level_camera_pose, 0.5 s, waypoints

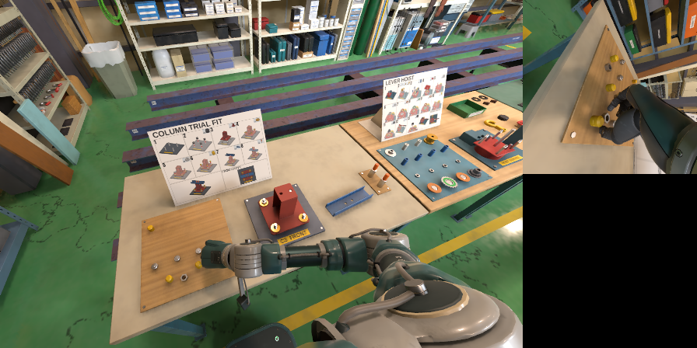R -141 677 229, -4 88 47, -100 0 -8, 21, tips 14 22 125, 15 71 125, 7 44 74, -10 40 66, -22 39 59. Base. Head -20 49. Camera 1558, 0 76 65, 100 0 0
R465669307496588547400500492021t500500500i500500500m500500500r500500500l500500500 B500500500 E500500

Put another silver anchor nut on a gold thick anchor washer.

R465670307497588547400500492012t501506500i500496500
